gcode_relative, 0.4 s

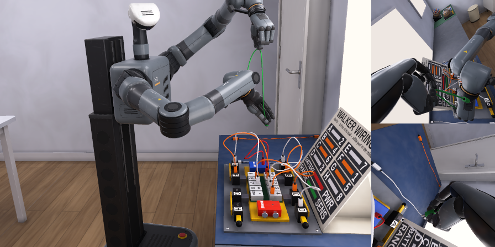R 560 -20 208, 64 -13 -76, 1 99 -15, 0, tips 16 38 122, 24 58 126, 6 48 122, -13 48 120. L 531 -19 484, 0 0 -100, -53 85 0, 0, tips 17 -38 108, 24 -49 109, 6 -45 63, -14 -43 56. Base. Camera 609 -1358 623, -26 92 -30, 97 26 -5

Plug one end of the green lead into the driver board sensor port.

T1 G91 G1 X-2.1 Y-44.2 Z29.9 A10.6 B3.6 C-2.0 S0.0
T1 M100 (thumb) 1.1 -1.2 0.2
T1 M100 (index) 0.0 -1.0 -1.0
T2 G91 G1 X4.8 Y-36.7 Z24.4 A0.0 B0.0 C0.0 S0.3
